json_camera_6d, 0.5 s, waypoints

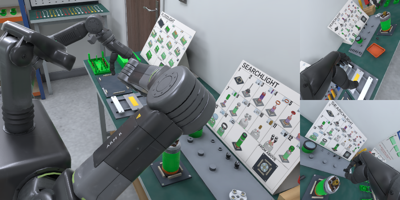R 99 70 886, 22 88 42, 97 -25 0, 4, tips 15 33 125, 16 60 126, 7 44 68, -10 41 61, -21 40 55. L -108 -111 1177, 1 85 53, -99 -7 13, 68, tips 15 -5 125, 21 -89 126, 4 -88 125, -12 -89 122, -28 -91 109. Base. Camera 1533, 0 -85 -53
{"right": {"position": [0.099, 0.070, 0.886], "rotation": [-0.104, -0.402, 0.910, 0.969, -0.246, 0.002], "gripper": 0.004, "thumb": [0.015, 0.033, 0.125], "index": [0.016, 0.060, 0.126], "middle": [0.007, 0.044, 0.068], "ring": [-0.010, 0.041, 0.061], "little": [-0.021, 0.040, 0.055]}, "left": {"position": [-0.108, -0.111, 1.177], "rotation": [-0.148, 0.523, -0.840, -0.989, -0.073, 0.129], "gripper": 0.068, "thumb": [0.015, -0.005, 0.125], "index": [0.021, -0.089, 0.126], "middle": [0.004, -0.088, 0.125], "ring": [-0.012, -0.089, 0.122], "little": [-0.028, -0.091, 0.109]}, "base": [0.000, 0.000, 0.000]}

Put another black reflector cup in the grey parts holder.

{"right": {"position": [0.206, 0.087, 0.979], "rotation": [-0.396, 0.077, 0.915, 0.840, -0.371, 0.395], "gripper": 0.000, "thumb": [0.015, 0.037, 0.123], "index": [0.016, 0.056, 0.124], "middle": [0.006, 0.044, 0.069], "ring": [-0.010, 0.041, 0.061], "little": [-0.021, 0.040, 0.055]}, "left": {"position": [-0.108, -0.110, 1.177], "rotation": [-0.148, 0.522, -0.840, -0.989, -0.073, 0.129], "gripper": 0.068, "thumb": [0.015, -0.005, 0.125], "index": [0.021, -0.089, 0.126], "middle": [0.004, -0.088, 0.125], "ring": [-0.012, -0.089, 0.122], "little": [-0.028, -0.091, 0.109]}, "base": [0.000, 0.000, 0.000]}
